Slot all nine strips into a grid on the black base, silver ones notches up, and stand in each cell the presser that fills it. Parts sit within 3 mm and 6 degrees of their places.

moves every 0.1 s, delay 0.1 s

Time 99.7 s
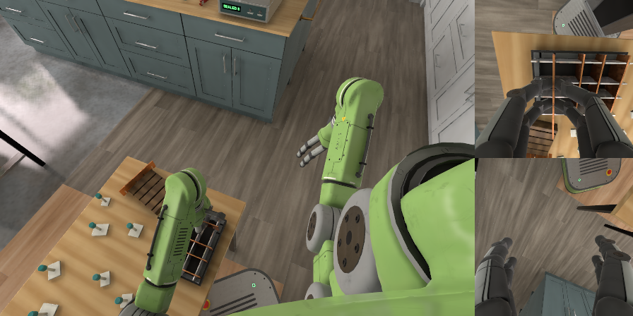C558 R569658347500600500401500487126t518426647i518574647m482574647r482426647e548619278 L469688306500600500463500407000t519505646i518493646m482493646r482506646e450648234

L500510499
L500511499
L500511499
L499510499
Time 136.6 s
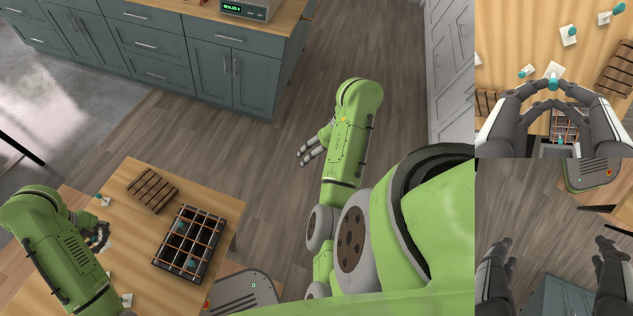C558 R570658348500600500401500487126t518426647i518574647m482574647r482426647e548620278 L409673290498600500524501597011t518512646i518485646m482494643r482505643e447636229

L564500509500486498500i500521490
L563501507500486499500t500486494i500521491m500511495r500489495
L560502505500487499500
L555502504501488498500
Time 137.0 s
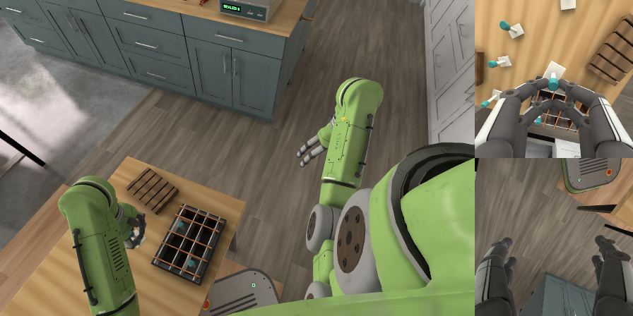C558 R569658348500600500401500487126t518426647i518574647m482574647r482426647e548620278 L431673293498600499508501600011t518512646i518485646m482494643r482505643e449638223

L548503502501490498500
L541504501500491499500i500520491m500510495r500489495
L533505500500493499500t501487494r500490495
L525505500500495499500i500519492
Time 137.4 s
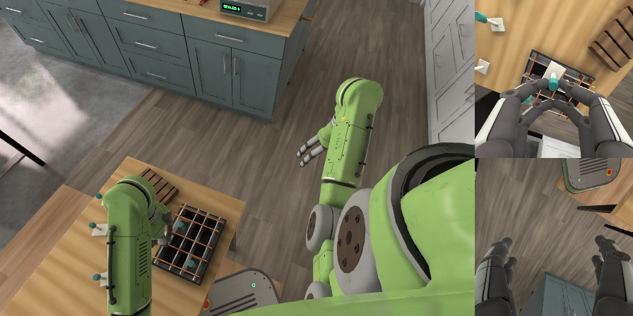C558 R569658348500600500401500487126t518426647i518574647m482574647r482426647e548620278 L450675294499600500494500600012t518512646i518485646m482494643r482505643e448640222

L515506500500497499500
L506506500
L501504500
hold
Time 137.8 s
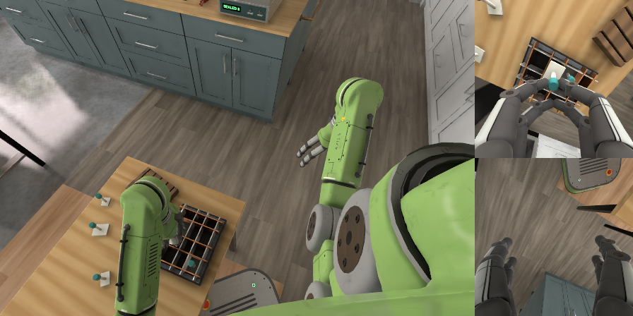C558 R569658348500600500401500487126t518426647i518574647m482574647r482426647e548620278 L452677294499600500493500600012t519512646i518485646m482494643r482505643e448642223

hold
hold
L500501499501499499500
L499503499
L499507499
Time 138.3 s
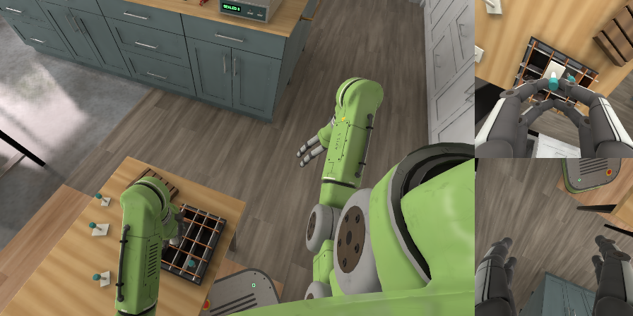C558 R569658348500600500401500487126t518426647i518574647m482574647r482426647e548620278 L452677294500600500492500600012t519512646i518485646m482494643r482505643e448643222

L499510499
L500511499e500502497
L500510499e500500496
L500508499e500500496
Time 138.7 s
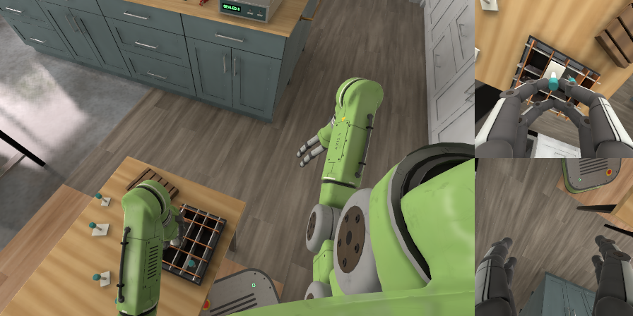C558 R569659348500600500401500487126t518426647i518574647m482574647r482426647e548620278 L452682294500600500492500600012t519512646i518485646m482494643r482505643e448644221

L500507498e500501497
L500506498e500501497
L500505499e500501498
L500503499e500500499
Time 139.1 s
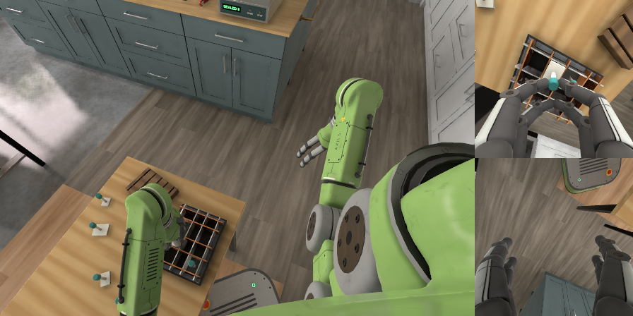C558 R569658348500600500401500487126t518426647i518574647m482574647r482426647e548620278 L452685294500600500492500600012t519512646i518485646m482494643r482505643e448644220

Lt499487494i501520491
hold
Li501520491
Li501520491
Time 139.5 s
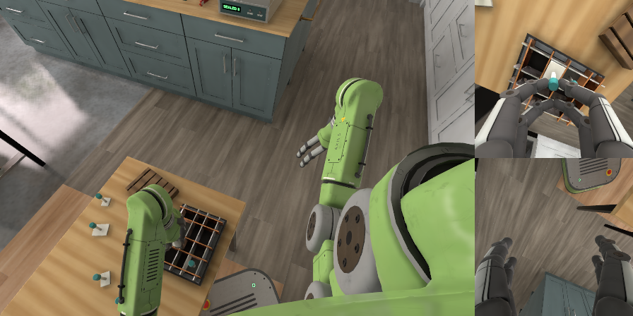C558 R569659348500600500401500487126t518426647i518574647m482574647r482426647e548620278 L452685294500600500492500600012t518512646i518485646m482494643r482505643e448644220

L500502499i501520491
L500507499
L499513499
L500517499
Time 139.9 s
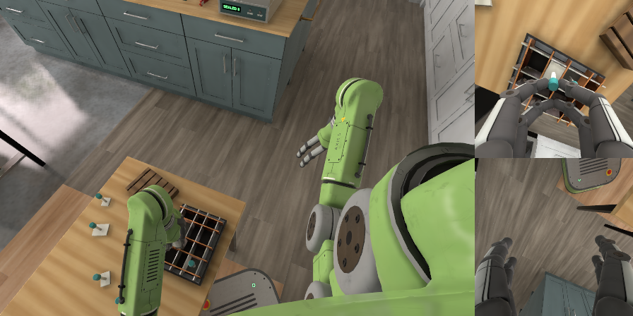C558 R569659348500600500401500487126t518426647i518574647m482574647r482426647e548620278 L452688294500600500492500600012t518512646i518485646m482494643r482505643e448645220

L500518499
L500515499
L500510499t500492497i501512495m500506497r500494497
L500505499t500499500i500502500m500501500r500499500
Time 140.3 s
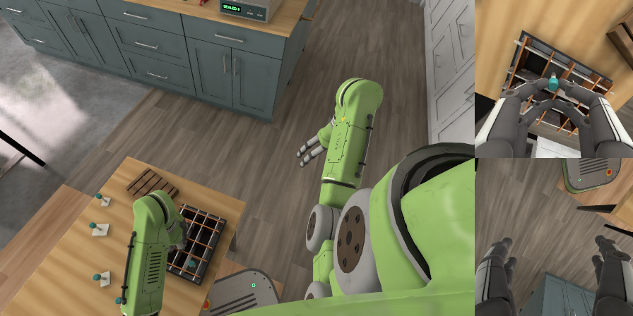C558 R569659348500600500401500487126t518426647i518574647m482574647r482426647e548620278 L452694294500600500492500600012t518512646i518485646m482494643r482505643e448646219

L500503498t500501500i500499500m500499500r500501500
Lt500501500i500499500m500499500r500501500
Lt500502500i500498500m500498500r500502500
Lt500502500i500498500m500498500r500502500
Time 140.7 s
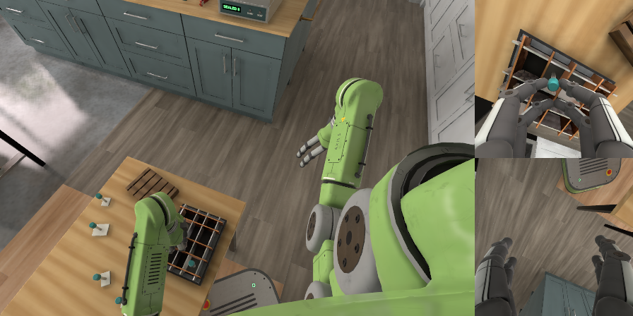C558 R569659348500600500401500487126t518426647i518574647m482574647r482426647e548620278 L452695294500600500492500600016t518515647i518483646m482492644r482507644e448646218

Lt500504500i500496500m500497500r500503500
Li500498500m500497500r500503500
Li500500499m500495501r500506501
L499496499i500501500m500494502r500507502
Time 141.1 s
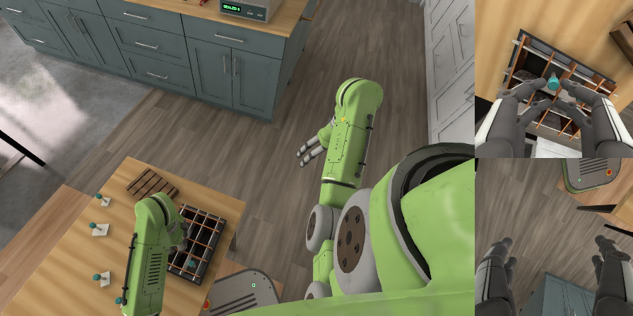C558 R569659348500600500401500487126t518426647i518574647m482574647r482426647e548620278 L452695294500600500492500600022t518519647i518480646m482488644r482511644e448646218

L499490499i500501500m500494502r500506502
L495485497t500502500i500499501m500494502r500506502
L488484494i500499500m500495501
L474486489r500503501
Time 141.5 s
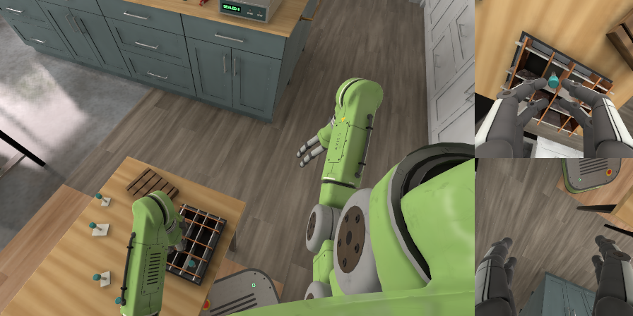C558 R569659348500600500401500487126t518426647i518574647m482574647r482426647e548620278 L450690293500600501492499600024t518520647i518480647m482481646r482518646e448645218

L459491483r500502500
L449494477
L444496474
L442496472
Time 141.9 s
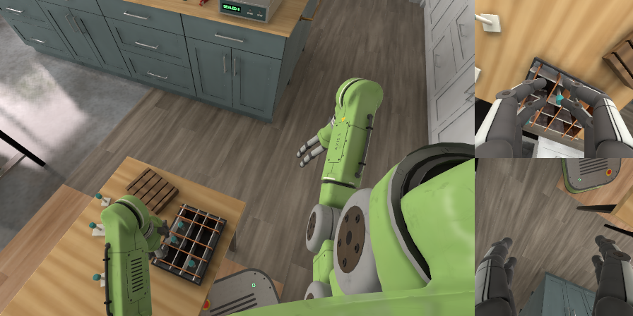C558 R569659348500600500401500487126t518426647i518574647m482574647r482426647e548620278 L431687285501600501492499600025t518521647i518480646m482480646r482520646e453643214

L442497470499499501500
L442498468
L444499466
L446499462
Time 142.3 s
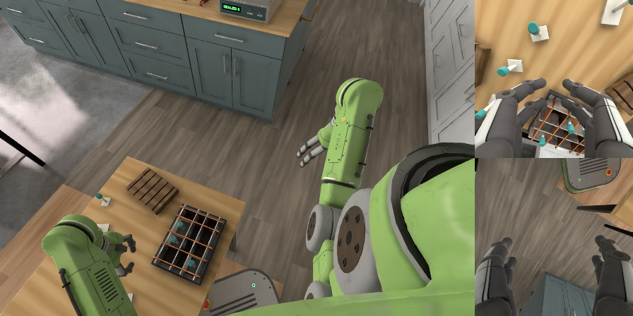C558 R569659348500600500401500487126t518426647i518574647m482574647r482426647e548620278 L411686275502600501491500600025t518521647i518480646m482480646r482520646e457642218

L448499459
L450499456
L453500454
L457500451
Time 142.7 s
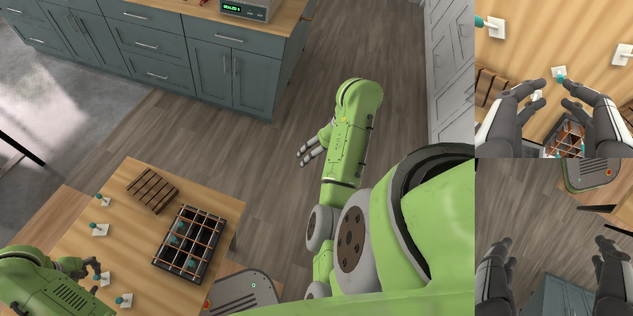C558 R569659348500600500401500487126t518426647i518574647m482574647r482426647e548620278 L390686259502600501491499600025t518521647i518480646m482480646r482520646e455641224

L459500448
L462500446
L466501444
L468501442
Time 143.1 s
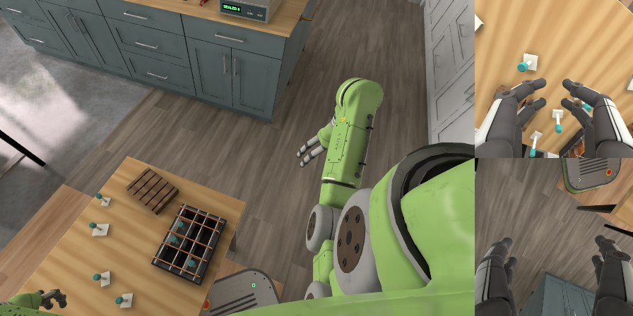C558 R570659348500600500401500487126t518426647i518574647m482574647r482426647e548620278 L374686238501600501491499600025t518521647i518480646m482480646r482520646e446640228

L471502441
L474502442
L477503444
L480503449
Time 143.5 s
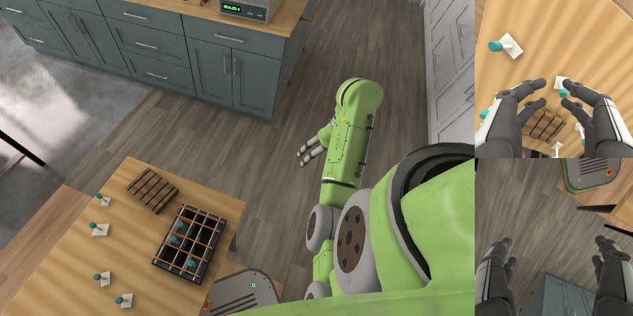C558 R570658348500600500401500487126t518426647i518574647m482574647r482426647e548620278 L362687215501600501491499600025t518521647i518480646m482480646r482520646e435639225

L483503456
L487503464
L490504471
L493504480
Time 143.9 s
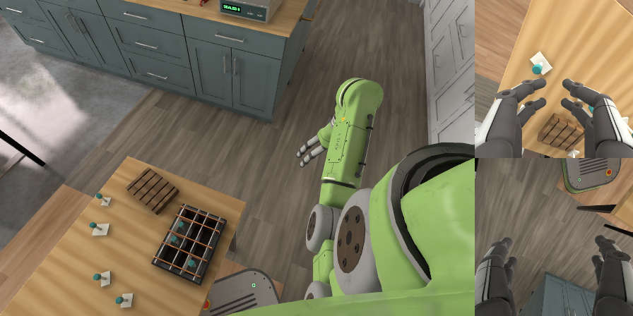C558 R570658348500600500401500487126t518426647i518574647m482574647r482426647e548620278 L355689198501600501491499600025t518521647i518480646m482480646r482520646e427637221

L496504488
L498502494
hold
L500500499500499501500
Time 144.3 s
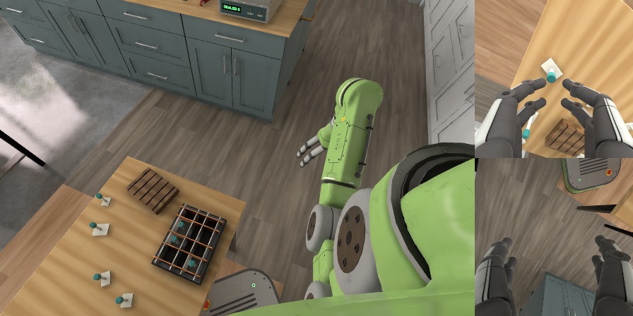C558 R570658348500600500401500487126t518426647i518574647m482574647r482426647e548620278 L354691194501600500491500600025t518521647i518480646m482480646r482520646e426637220

L501500500
hold
hold
hold
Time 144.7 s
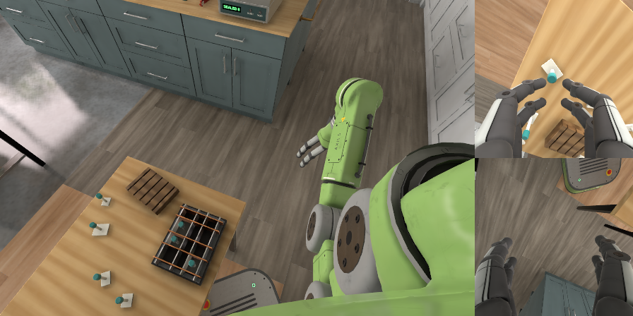C558 R570658348500600500401500487126t518426647i518574647m482574647r482426647e548620278 L354691194500600500490500599025t518521647i518480646m482480646r482520646e426638220

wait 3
L501503499500499500500
L501507497500497500500
L501510497
L501512499
L501511500
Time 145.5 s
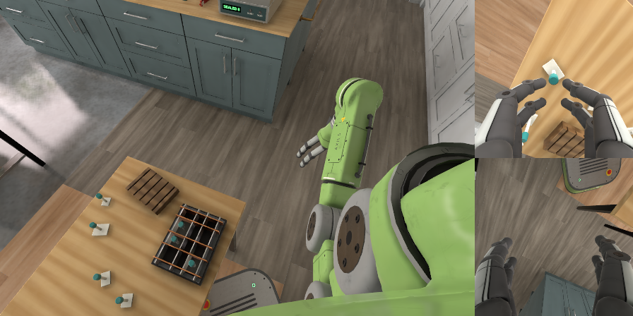C558 R570658348500600500401500487126t518426647i518574647m482574647r482426647e548620278 L354694194500600500487500599025t518521647i518480646m482480646r482520646e426638220

L501508500t500496499i500502500m500502500r500498500
L501505499t500494499i500504500m500504500r500495500
Li500504500m500504500
L500501499t500496500i500504500m500504500r500495500
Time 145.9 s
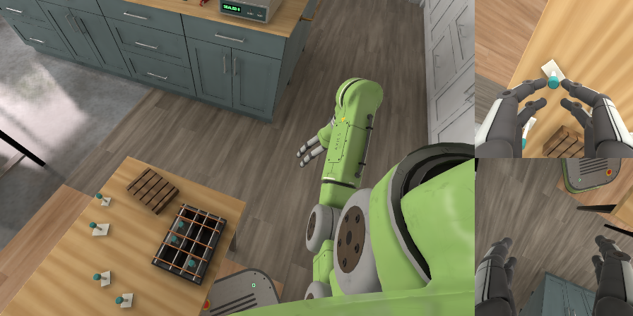C558 R570658348500600500401500487126t518426647i518574647m482574647r482426647e548620278 L354697194500600500487500599018t518516646i518482646m482482646r482518646e426639220

L500500500t500496500i500505500m500504500r500495500
Lt500501500i500499500m500504500
Lt500496499i500507498m500506498r500494498
L501499499t500486494i500521490m500518491r500482491
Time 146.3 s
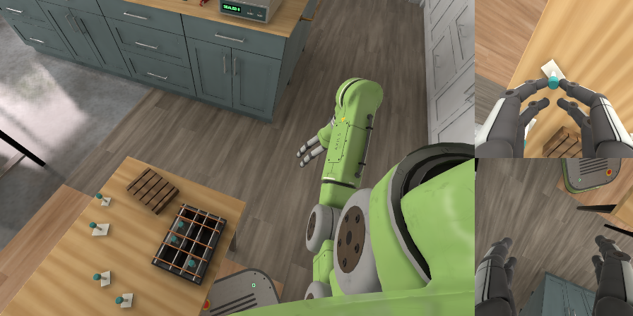C558 R570658348500600500401500487126t518426647i518574647m482574647r482426647e548620278 L354697194500600500487500599016t518515647i518483647m482487646r482512646e426639220

L501494499t500477489i500532483m500528484r500472483
L501487499t500477488i500533482m500524486r500475485
L500475500i500532483m500522488r500478487
L500467501t500479489i500531484m500521489r500479488
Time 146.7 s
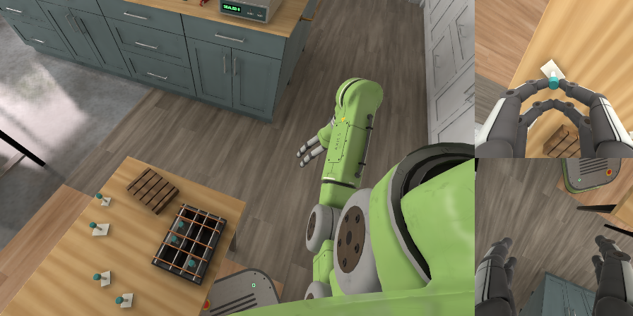C558 R570658348500600500401500487126t518426647i518574647m482574647r482426647e548620278 L355694193500600500487500599011t518513646i518486646m482494642r482505642e426638220

L501465504i500530485m500520490r500480489
L504470511500499500500t501480490
L507478527500498499500i500529485m500519489r500481489
L512485543500497499500t500481491i500528486m500518490r500481490
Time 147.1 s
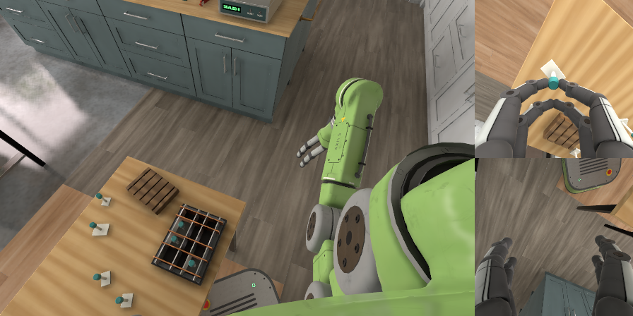C558 R570658348500600500401500487126t518426647i518574647m482574647r482426647e548620278 L355681197499600500486500599011t518513646i518485646m482495643r482505643e428635221

L516489554500496499500t500482492i500527487m500517491r500482491
L518491560501495500500m500516491r500483491
L519493562501495500500i500526488
L521495561501495499500t500483492i500525488m500515492r500484491
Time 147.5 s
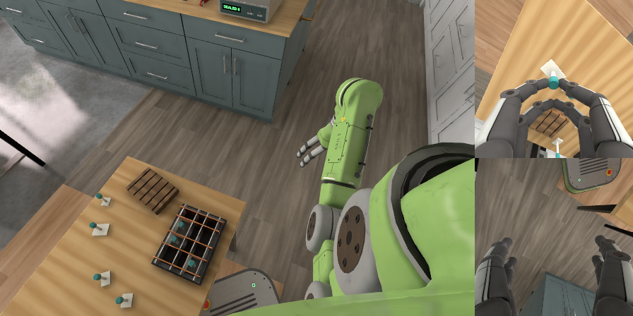C558 R570658348500600500401500487126t518426647i518574647m482574647r482426647e548620278 L363676222499600499480500598012t519513646i518485646m482495643r482505643e436636227

L523496560501496499500i500524489m500514493r500485492
L525496559501496499500t500484493m500513493r500486492
L528496558501495500500t500485493i500523490r500486493
L532497558501494500500
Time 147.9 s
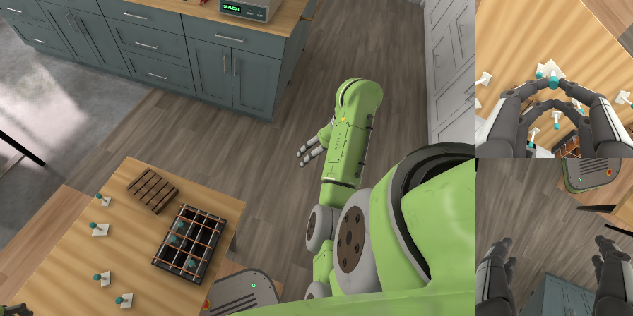C558 R570658348500600500401500487126t518426647i518574647m482574647r482426647e548620278 L373674246499600499474501597012t519513646i518485646m482494643r482505643e444636229

L536497555501495499500i501522490m500512494r500487493
L538498552501495499500i501522490
L542497549502495499500i501522490
L546498546502495499500
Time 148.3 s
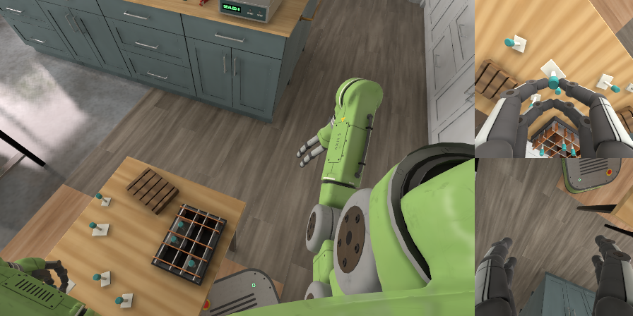C558 R569659348500600500401500487126t518426647i518574647m482574647r482426647e548620278 L388673268499600499467501594012t519513646i518485646m482494643r482505643e448637228

L550499542501495499500
L552500538501495499500
L555499534501495499500
L557499531501495499500
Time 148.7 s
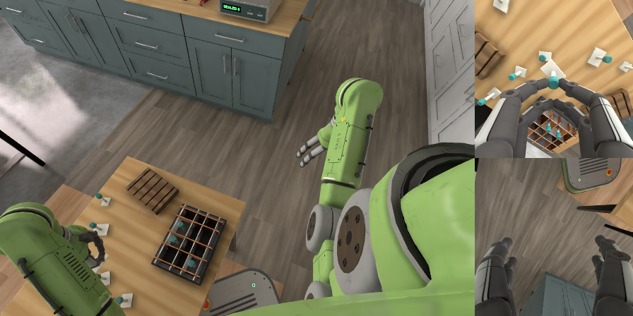C558 R569659348500600500401500487126t518426647i518574647m482574647r482426647e548620278 L406673282499600499461500592012t519513646i518485646m482494643r482505643e450638225

L559500528501495499500i501522490
L560501525501495499500i501522490
L562501522501495499500i501522490
L562501520501495499500i502522490
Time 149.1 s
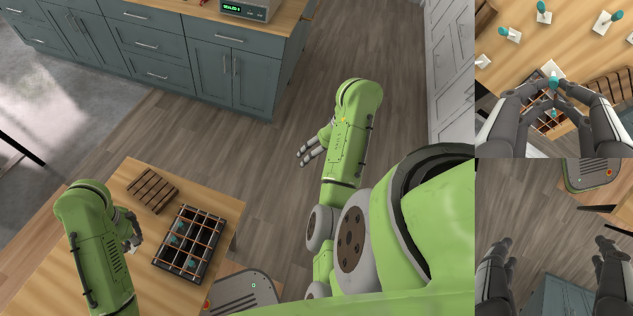C558 R569659348500600500401500487126t518426647i518574647m482574647r482426647e548620278 L430673293499600499455500589012t519513646i518485646m482494643r482505643e449638224

L559501517501495498500i502522490
L556502515500496498500t499486493i502522490
L550503512500496499500i502522490
L543502510501497499500i502522490
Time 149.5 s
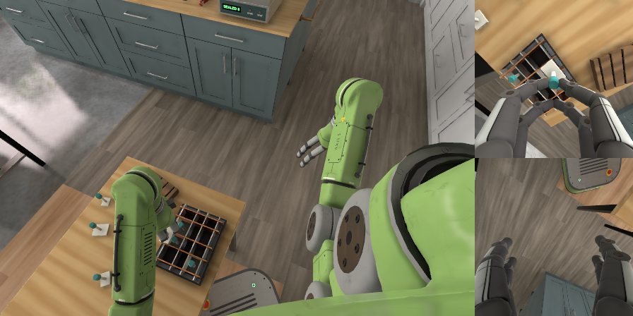C558 R569659348500600500401500487126t518426647i518574647m482574647r482426647e548620278 L454674300499600499450500586012t518513646i518485646m482494643r482505643e448639229

L533503508501498499500t500485493i502522490
L525504506500498498500t500484493i502524489m500514493r500486492
L515505503i502524489r500485492
L507505501i502524489
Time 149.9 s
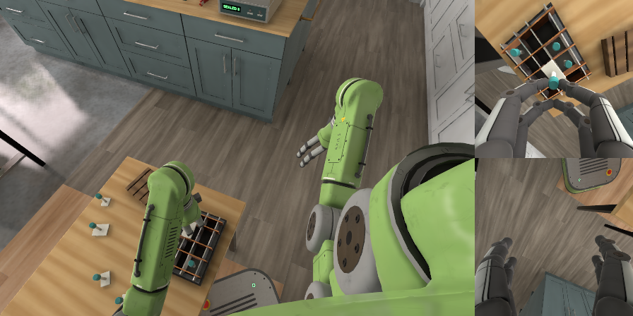C558 R569659348500600500401500487126t518426647i518574647m482574647r482426647e548620278 L467676303500600499446500584012t518513646i518485646m482494643r482505643e450641234

L502503499501500500500i502524489
L500501499501500500500i502523490
Li502523490r500486493
Li502523490m500513493
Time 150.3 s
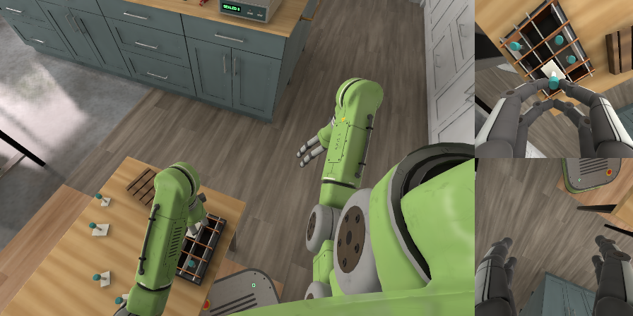C558 R569659348500600500401500487126t518426647i518574647m482574647r482426647e548620278 L468677303500600500446500584012t518513646i518485646m482494643r482505643e450642234

Li502523489
Lt500485493i502523489
Li502523490r500487493
L499499498i502522490
Li502523490
Li502523490
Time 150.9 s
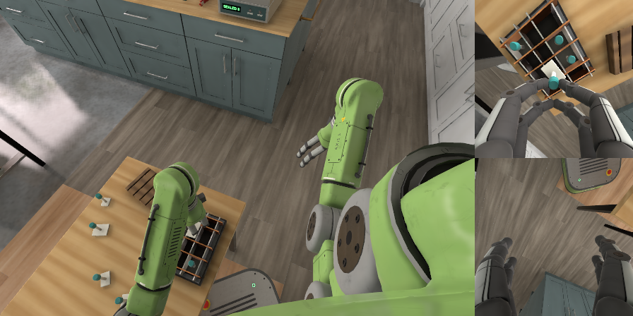C558 R569659348500600500401500487126t518426647i518574647m482574647r482426647e548620278 L467677303500600500446500584012t518513646i518485646m482494643r482505643e450642233

L499500499i502523490r500486493
Li502523490
L499501499500502500500i502523490
L498503499500506500500i502523490
L498506499500506500500i502523490
L498509499i502522490r500487493
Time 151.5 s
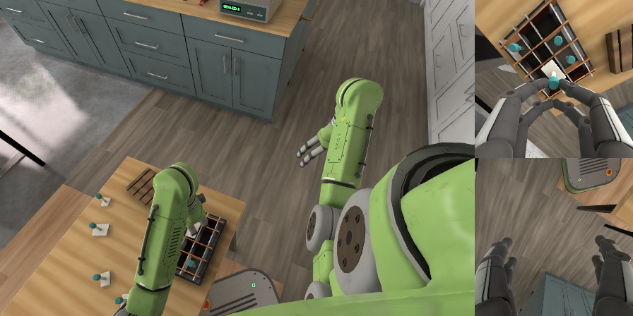C558 R569659348500600500401500487126t518426647i518574647m482574647r482426647e548620278 L467678303500600500451500587012t518513646i518485646m482494643r482505643e449642233

L499510499i502522490
L499511499i502522490e499503498
L500509499i502522490e499501497
L500508499i502522490
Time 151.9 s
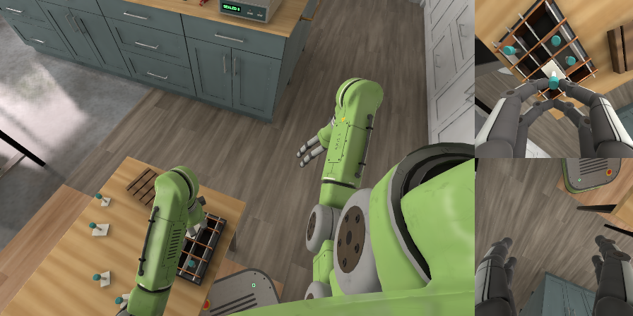C558 R569659347500600500401500487126t518426647i518574647m482574647r482426647e548620278 L467682303500600500452500588012t518513646i518485646m482494643r482505643e449644232

L500506499i502522490
L500505499i502522490
L499504498i502522490
Li502522490
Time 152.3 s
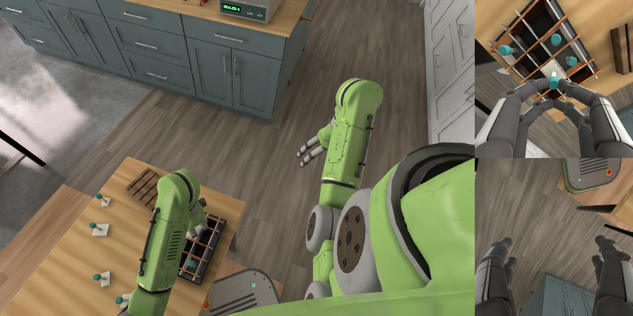C558 R569659348500600500401500487126t518426647i518574647m482574647r482426647e548620278 L467685303500600500452500588012t518513646i518485646m482494643r482505643e449645232

L499500499i502522490
Li502522490
Li502523490
L500503499i502523490
L500509499i502522490
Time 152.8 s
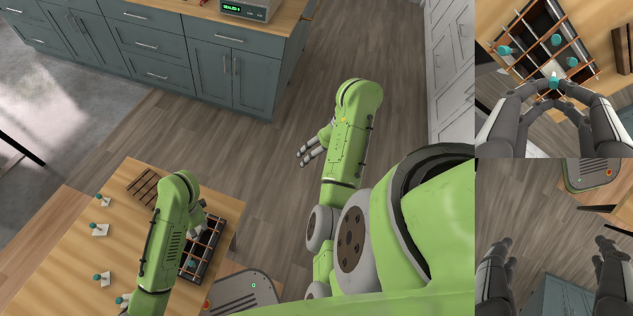C558 R569659348500600500401500487126t518426647i518574647m482574647r482426647e548620278 L467686303500600500452500588012t518513646i518485646m482494643r482505643e449645231

L500514499i502522490
L500517499i502522490
L500517499i502522490
L500514499i502523490
